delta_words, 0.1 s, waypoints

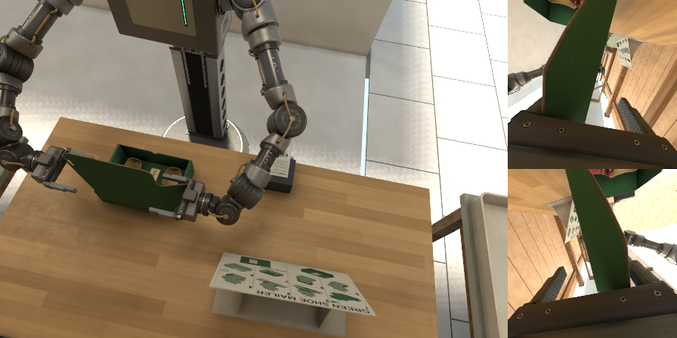R -471 915 454, 97 0 -25, 25 0 97, 100. L -228 915 395, -98 0 22, -22 0 -98, 100. Base. Camera 1144, 4 88 47, 100 -5 0

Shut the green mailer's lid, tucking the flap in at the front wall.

R right 27 up 1 away 14 cw 3 tipleft 1 open 1 L left 18 up 1 away 25 ccw 3 tipright 1 open 1 B500500500
